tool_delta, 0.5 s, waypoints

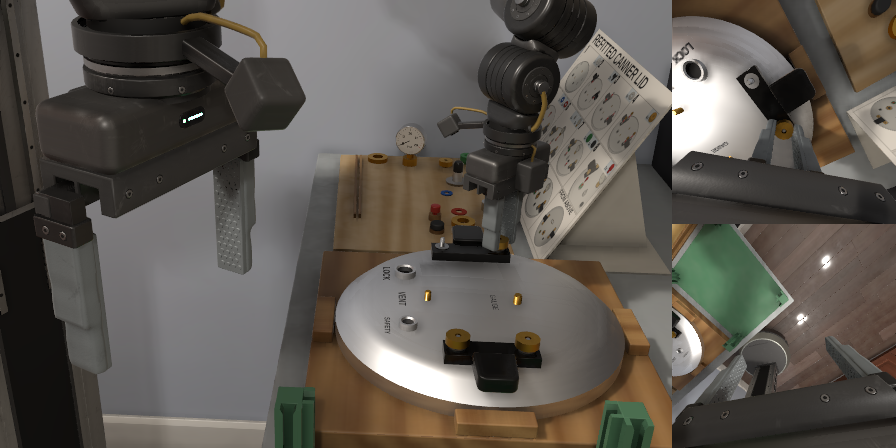R -89 232 394, 0 100 0, -50 0 -86, 110. L 219 462 942, 0 100 0, 75 0 66, 23. Base. Camera 567, 1 43 90, 100 -2 0

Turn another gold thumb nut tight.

R499500500 L500500500500500601491 B500500499
